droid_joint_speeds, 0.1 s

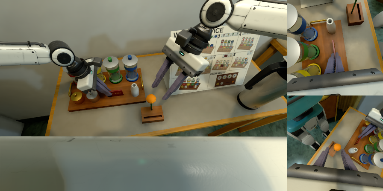R joints 90 40 -93 106 114 -73 -63, 373 -62 183, -26 39 -88, 82 57 1, 52. L joints 93 50 -118 106 95 -49 -31, 441 172 55, 4 -31 -95, -99 -14 0, 5. Torso joints 384. Base. Head 0 60. Camera 136 0 556, 50 0 -87, 0 -100 0

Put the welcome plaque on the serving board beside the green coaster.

[-0.06, -0.12, -0.02, -0.07, -0.06, 0.06, 0.03, 0.59, 0.00, 0.00, 0.00, 0.00, 0.00, 0.00, 0.00, 1.00, -0.001, 0.000, 0.000, 0.00, 0.00, 0.00]
